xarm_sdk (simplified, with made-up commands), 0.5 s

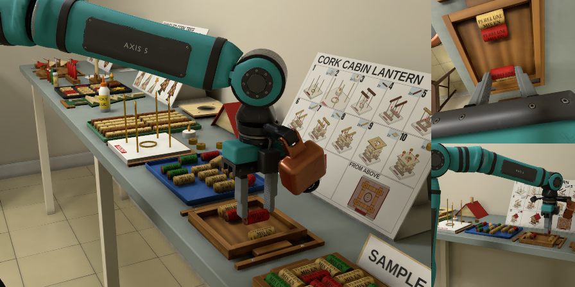R 516 -397 60, 0 0 -100, 100 -6 0, 43. Camera 49 -1037 431, 49 81 -31, 86 -52 0
arm.set_servo_cartesian([515.7, -396.8, 60.0, -179.9, -0.2, 86.6])
arm.set_gripper_position(334)

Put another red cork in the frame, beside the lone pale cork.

arm.set_servo_cartesian([515.8, -398.0, 33.2, -179.9, -0.2, 86.6])
arm.set_gripper_position(310)
